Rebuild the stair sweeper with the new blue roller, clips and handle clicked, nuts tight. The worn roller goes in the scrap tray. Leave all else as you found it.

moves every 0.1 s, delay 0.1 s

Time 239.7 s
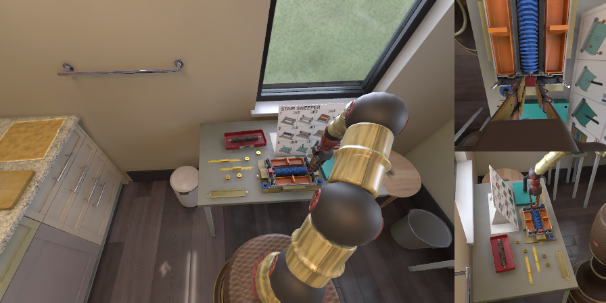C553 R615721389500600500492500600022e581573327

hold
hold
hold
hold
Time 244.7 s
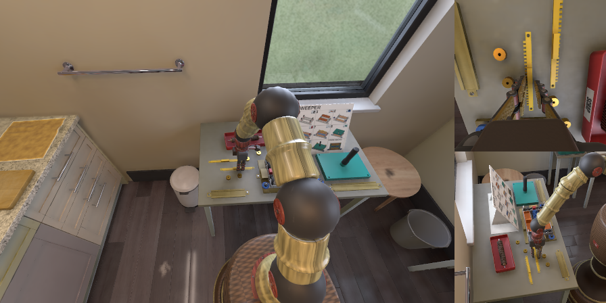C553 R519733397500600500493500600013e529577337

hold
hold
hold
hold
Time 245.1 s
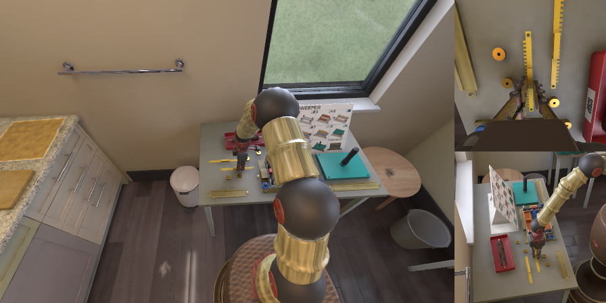C553 R519733397500600500493500600011e529577337

R501489499
R501478499
R505464498
R510456496
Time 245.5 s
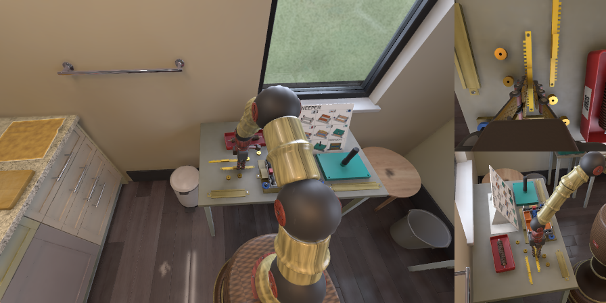C553 R520727397500600501493499600011e531571333

R521456494
R532462493
R542475492
R548488490
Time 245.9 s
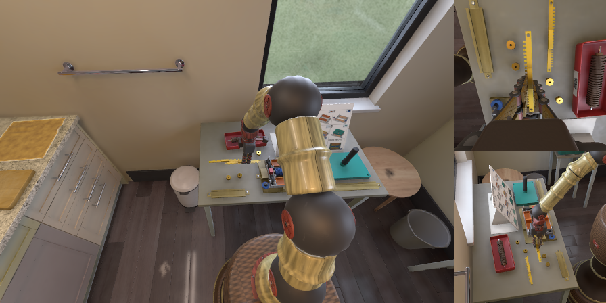C553 R530710395500600501493499600011e538561325

R551497490
R552500492
R553500495
R553501497
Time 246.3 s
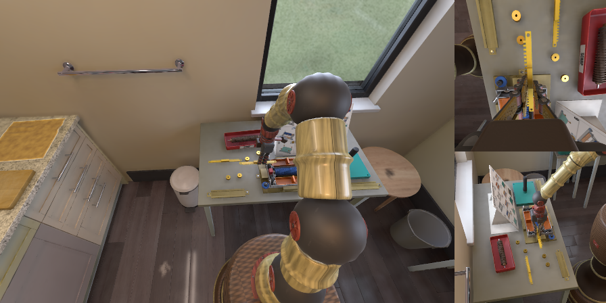C553 R551709392499600500493500600011e549560323

R552501500
R552501502
R550501504
R547502504
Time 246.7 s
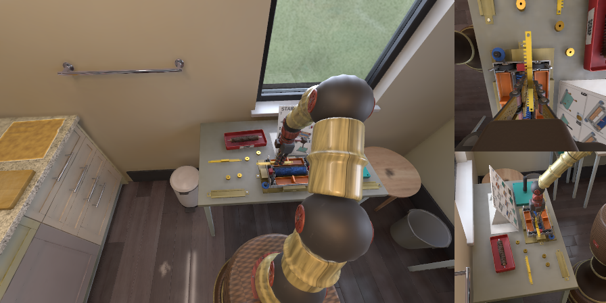C553 R573710392499600500493500600011e559562324

R539503504
R530505503
R518507502500499499500
R508507501
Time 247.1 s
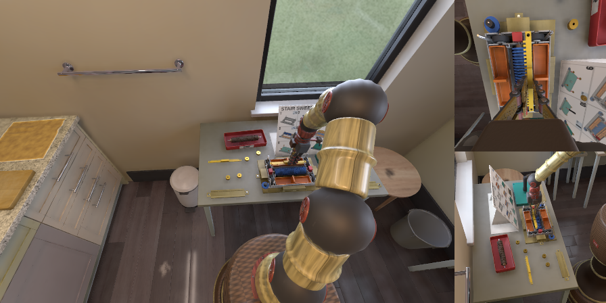C553 R589713394499600500493500600011e566566327

R502504499
hold
hold
hold
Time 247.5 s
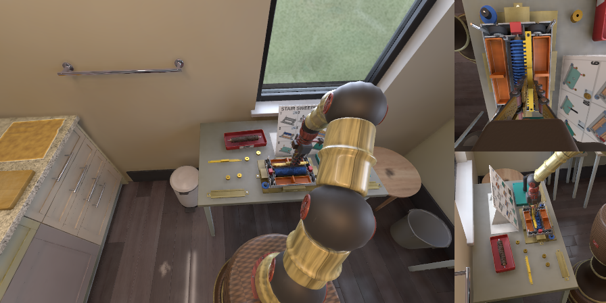C553 R590714394500600500492500600011e567567327

hold
R499498499
R498498499
hold
hold
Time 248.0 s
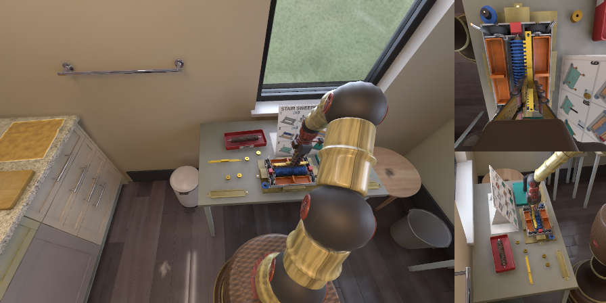C553 R590714394500600500492500600011e567567327

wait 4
R499499499
R499501499
R500503499
R500504498
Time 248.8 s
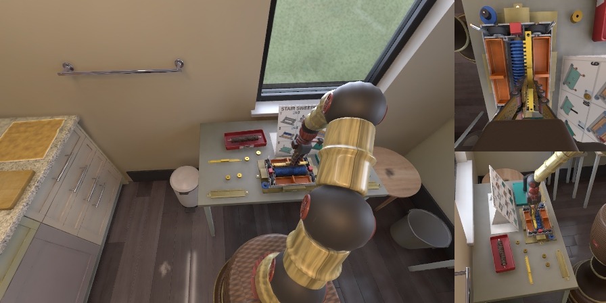C553 R590715395500600500492500600011e567568328

R500504498
R499503498
R499503499
R499504499
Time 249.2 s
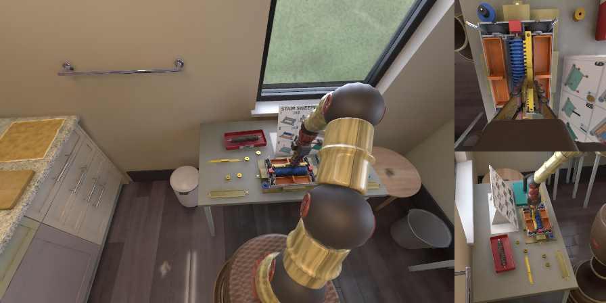C553 R590718394500600500492500600011e567569329

R500504499
R500504499
R499503499
R499498499
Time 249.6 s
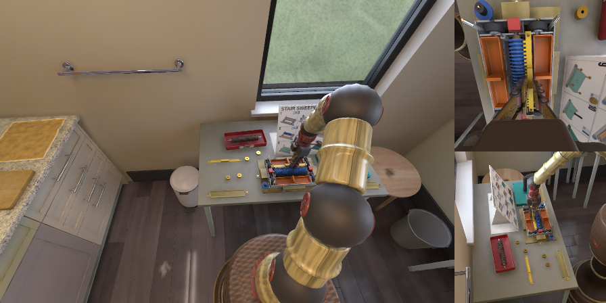C553 R590720395500600500492500600011e568570330

hold
hold
hold
hold
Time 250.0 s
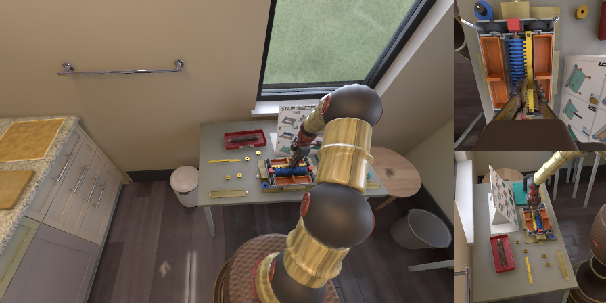C553 R590720395500600500492500600011e568570330

hold
R499498499500500500510
R499498499500500500509
hold
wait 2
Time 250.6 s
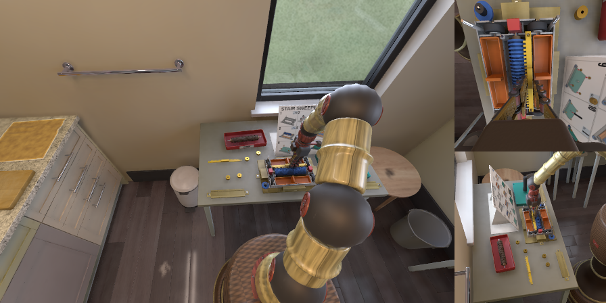C553 R590720395500600500493500600020e567570330

hold
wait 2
R500490498501502500500
R497481498501506500503
R486473497500512500503
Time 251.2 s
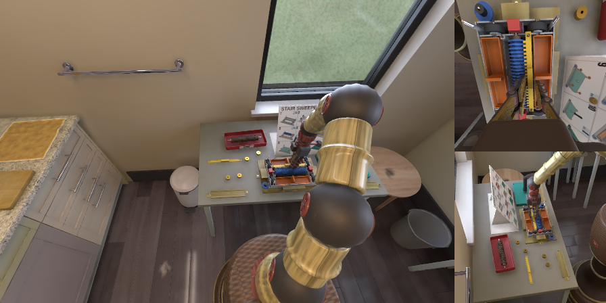C553 R590717394500600501495499600020e567568327

R472473495500516500503
R459482494500519500503
R451494492499520500500
R449502492499519500500
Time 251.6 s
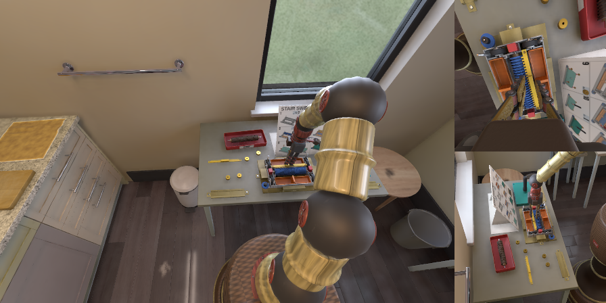C553 R577709393500600501520499598023e558561324

R449505493500519501500
R448506494500520501500
R448506496500520501500
R448505500500520501500
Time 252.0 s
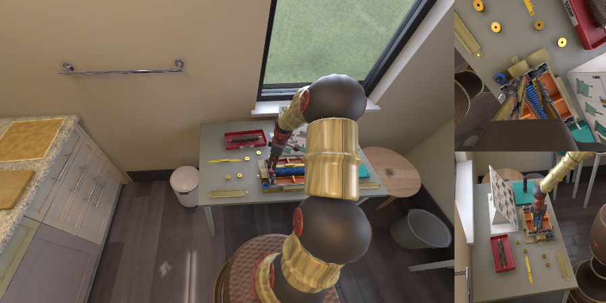C553 R555711390501600500547500588023e547561324

R448506503500519501500
R449506507500519501500
R450506511500520501500
R451506515501520501500
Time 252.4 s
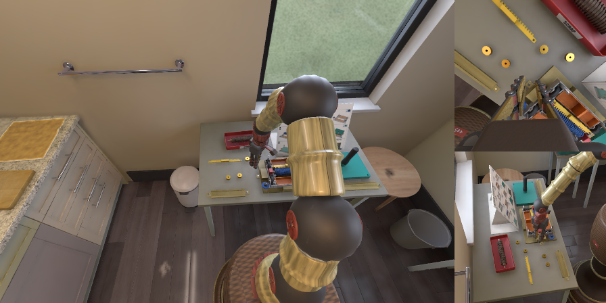C553 R533714393501600500571500571023e536564327

R452506517501519501500
R453506520500519501500
R454506522500520501500
R456508522501520501500
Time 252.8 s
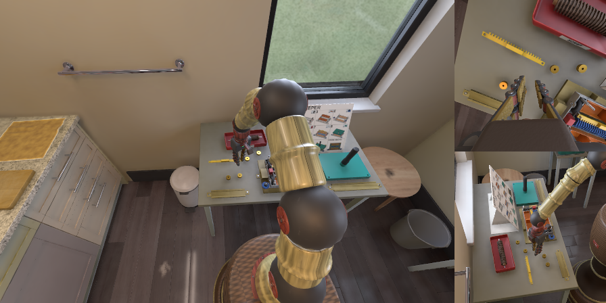C553 R512718401501600500588499547023e525571333

R459509520501520501500
R468513515500519501500
R478515511501519501500
R489514506501520501500
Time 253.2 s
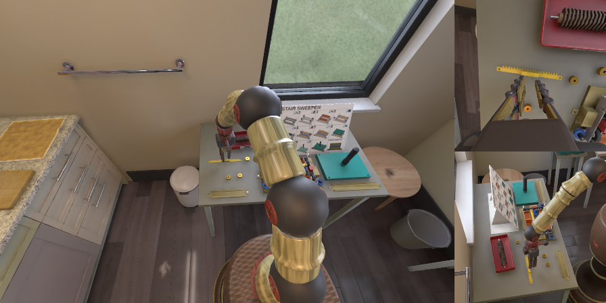C553 R496723408501600499598499519023e517579338

R496509502501522501500
R500504500501532501500
R501500499501543501500
R502499499500548500500
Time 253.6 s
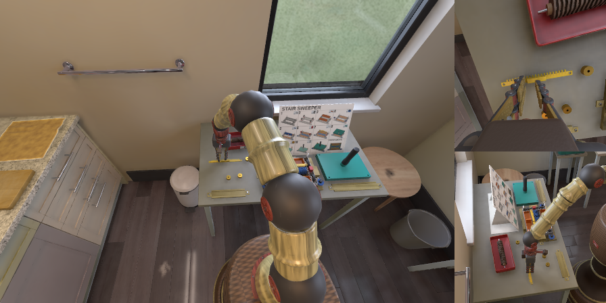C553 R494727409500600500597500477023e516581339

R502498500500549500500
R501498500500549501500
R501499499500549501500
R501499499500549500500
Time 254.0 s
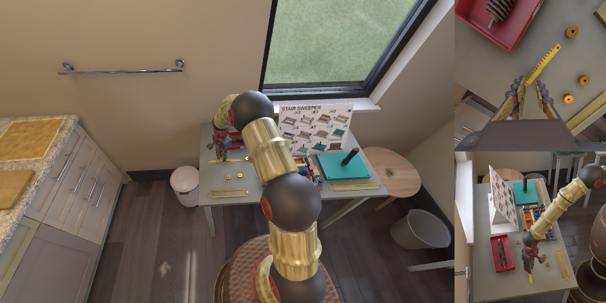C553 R494727410500600500557500418023e517581340

R501498499500546500500
R501498499500529500500
hold
hold
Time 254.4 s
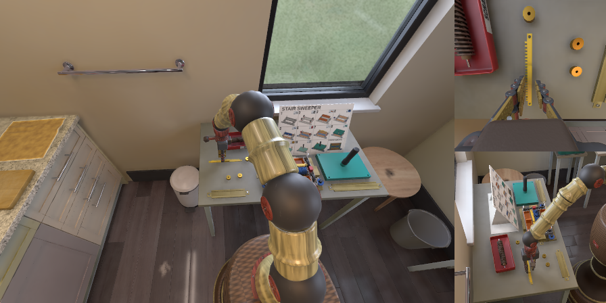C553 R494727409500600499507499400023e516582340

R501498500501500500500
hold
hold
hold
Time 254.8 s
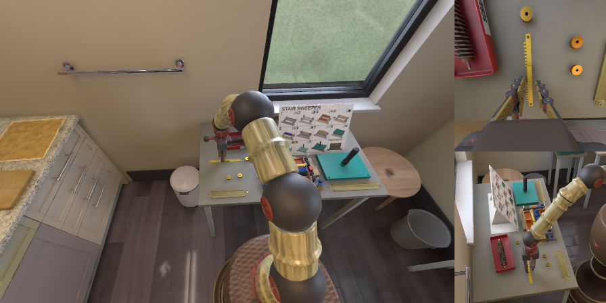C553 R494727410500600500507500400023e516581340

hold
R502498499
R503498499
hold
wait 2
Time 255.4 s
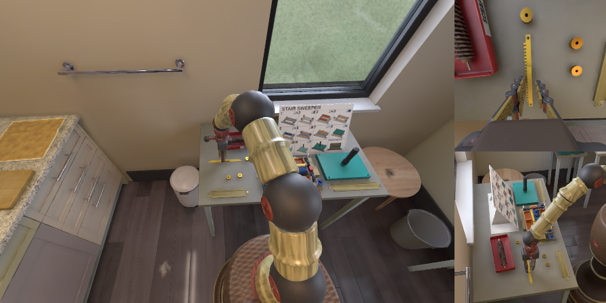C553 R494727409500600500507500400023e517581340

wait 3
R500505500
R500511500500500500484
R501513500
R501508500
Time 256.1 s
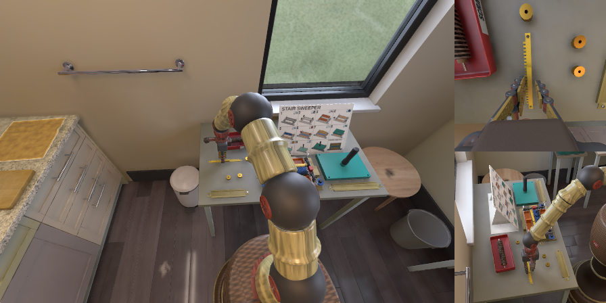C553 R494731410501600500507500400022e516584341

R501503499
hold
hold
hold
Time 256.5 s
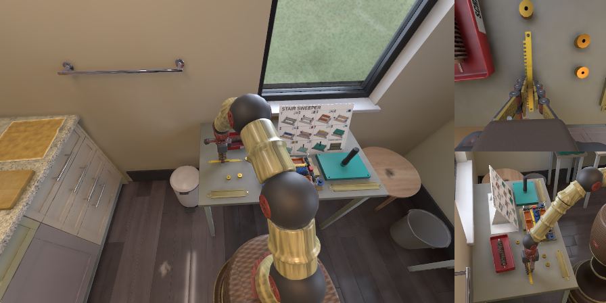C553 R494733410501600500507500400011e516585342

hold
R502488500
R503477499
R510463495
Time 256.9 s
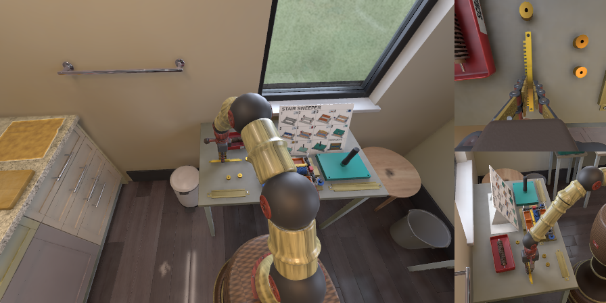C553 R495728409500600500507500400011e517582340

R519457489
R531460484
R541471480
R548483478
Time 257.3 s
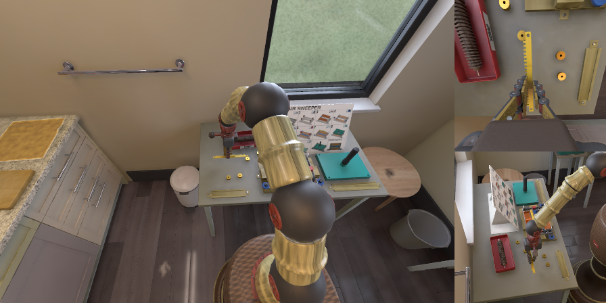C553 R506713404500600501507501400011e525568331

R550492477
R551497476
R552498477
R553498479
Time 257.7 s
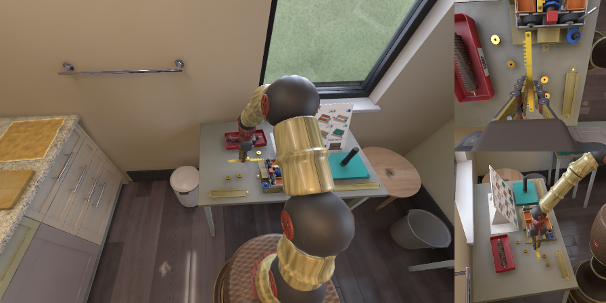C553 R528711394500600500507500400011e536562325

R553499480
R553498482
R554498484
R555498486
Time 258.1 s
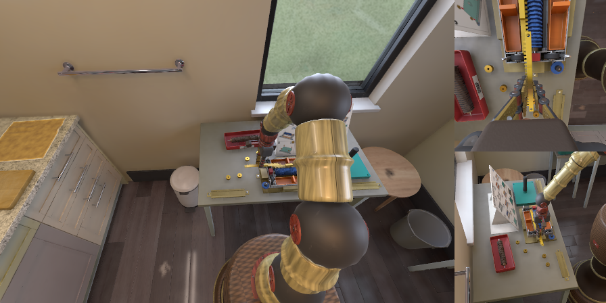C553 R550710387499600500507500400011e547559321

R555499487
R554499489
R551499489
R544501491
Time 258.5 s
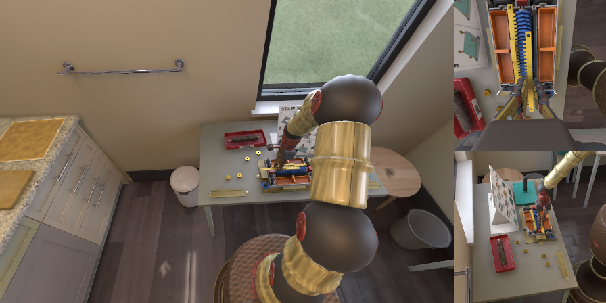C553 R573711382499600500507500400011e558559319

R535504493
R522507495
R510507497
R503504498
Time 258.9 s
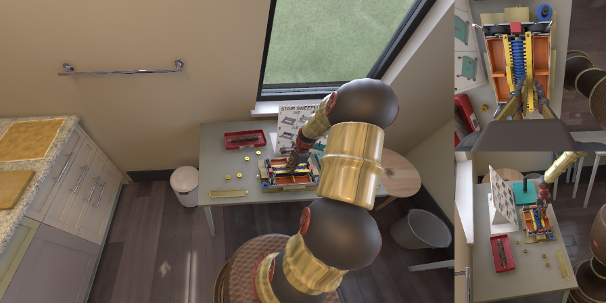C553 R583714380500600500507500400011e563561320

hold
hold
hold
hold
R498499499
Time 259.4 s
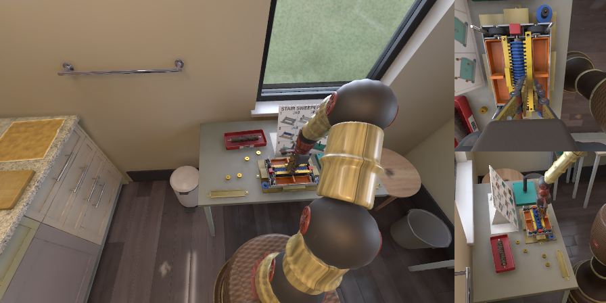C553 R584714380500600500507500400011e563561320

hold
R498498499
hold
hold
hold
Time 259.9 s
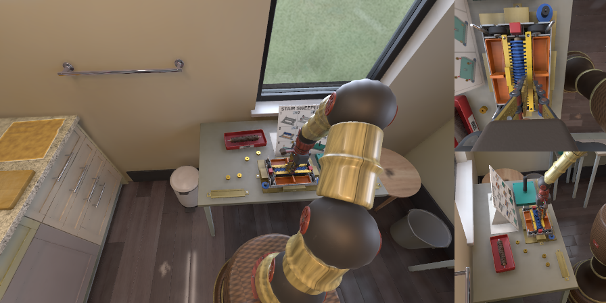C553 R583714380500600500507500400011e563561320

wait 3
R500500499
R500502500
R500503500
R499503500
R499503499
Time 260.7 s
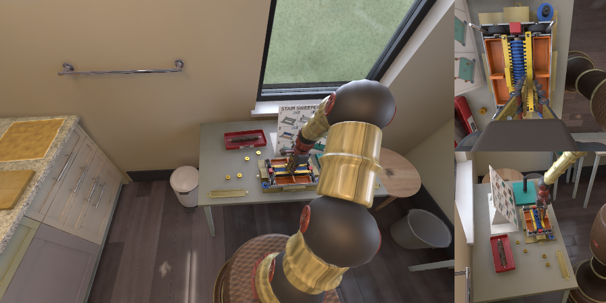C553 R583716381500600500507500400011e563562321

R499503499
R500503499
R500503499
R499503499
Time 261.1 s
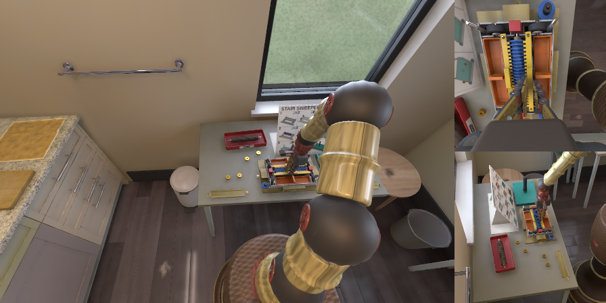C553 R583718381500600500507500400011e564564322

R499503498
R499503498
R500504499
R500498499
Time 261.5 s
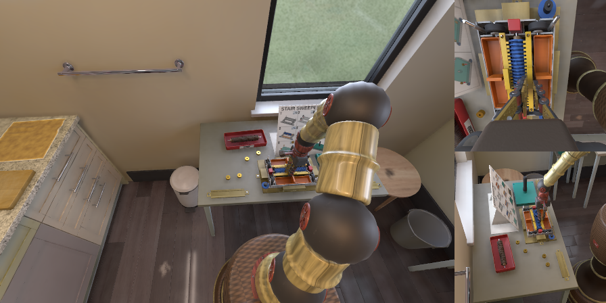C553 R583719381500600500507500400011e564564323

hold
hold
hold
hold
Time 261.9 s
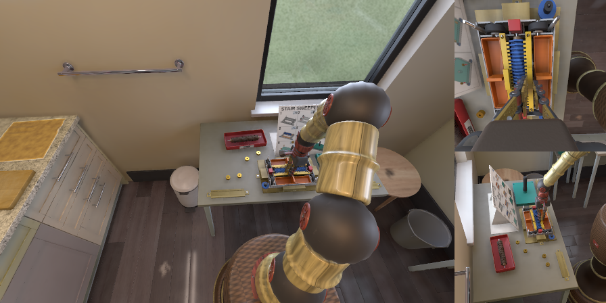C553 R583719381500600500507500400011e564564323

hold
R499498499500500500510
R499498499500500500509
hold
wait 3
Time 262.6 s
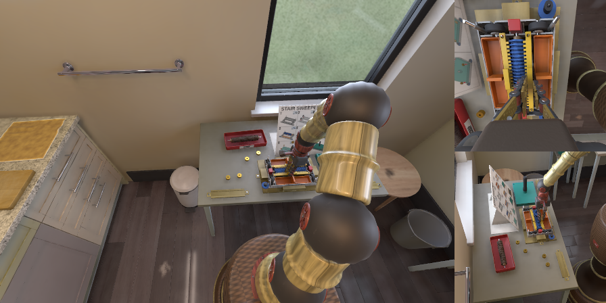C553 R583719381500600500507500400018e564564323

hold
hold
R499491498500499500530
R501484499500496500500
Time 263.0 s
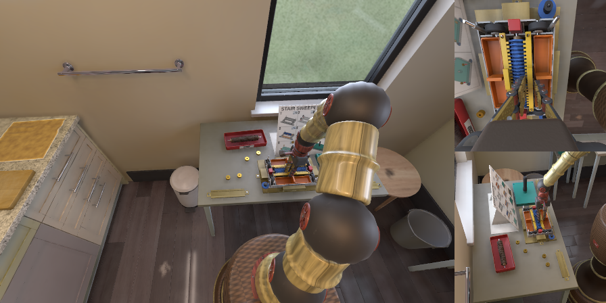C553 R583718380500600500508500400020e564563322

R511477503500490500500
R522476507500485500500
R532477513500482500500
R537481515500482500500
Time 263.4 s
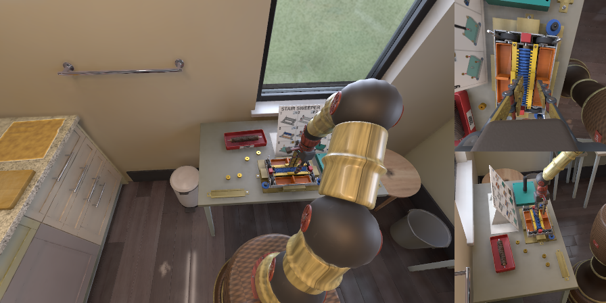C553 R592709384500600500527500404040e567561320

R540482516500482500500
R540482515500481499500
R540481514500481499500
R540482513500482499500
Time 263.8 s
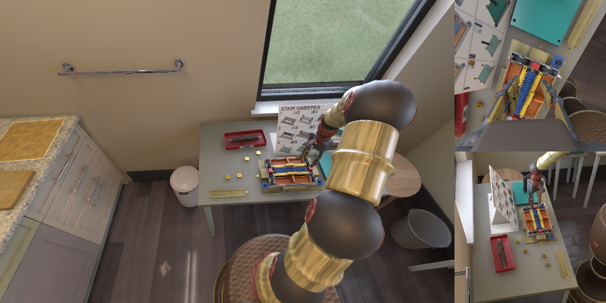C553 R609702391500600500553500415050e574562321

R541483512500482499500
R541482511500481499500
R542482509500482500500
R542482508501482500500
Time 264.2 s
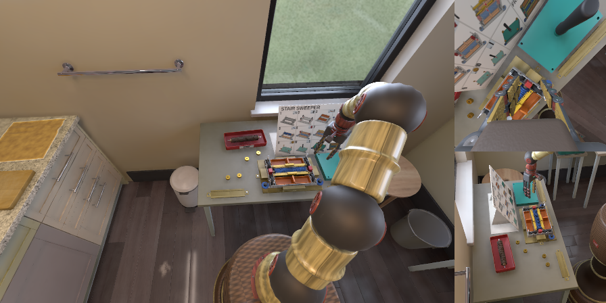C553 R627695396499600499574500433050e582566322

R542482506501482499500
R542482504500481499500
R542482504500481499500
R542483504500482499500
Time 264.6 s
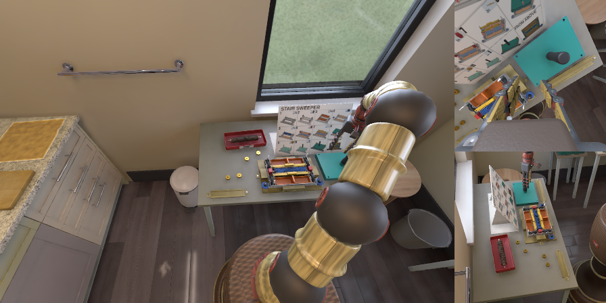C553 R646688399499600500590500457050e590570324

R541485503500482499500
R538489502501482499500
R530497501501482499500
R522503501500481499500
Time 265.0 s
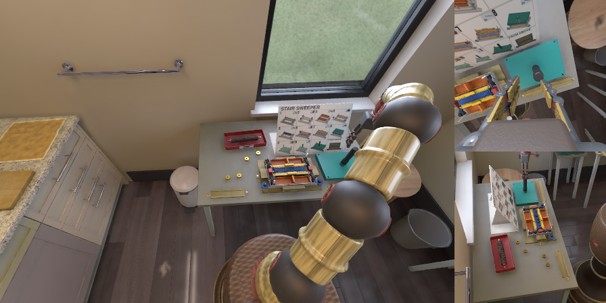C553 R662684401500600500598500483050e598576325

R512506500500481499500
R504506500500483499500
R500503499500490500500
hold
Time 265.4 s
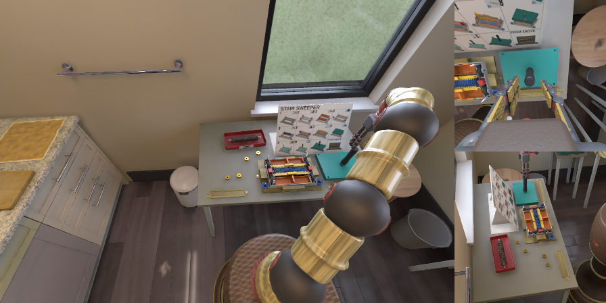C553 R665688401500600499600500506050e601580326

hold
R499498498501500499500
hold
hold
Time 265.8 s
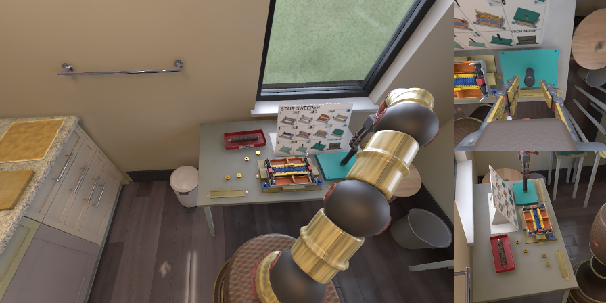C553 R665687401501600500600499506050e601579326

hold
hold
hold
hold
hold
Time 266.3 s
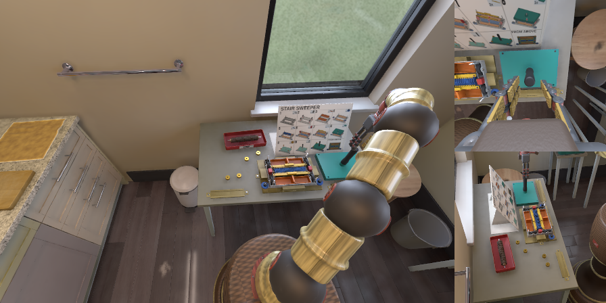C553 R665688401500600500600500506050e601580326

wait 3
R498505498
R498512498
R498517498
R499517499500500500500
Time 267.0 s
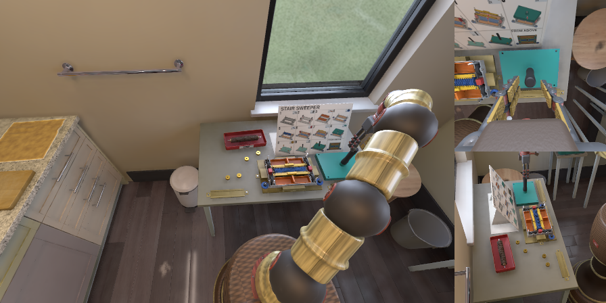C553 R665692401500600500600500506050e601582327

R499517499
R499516499500500500466
R499513499
R500508499
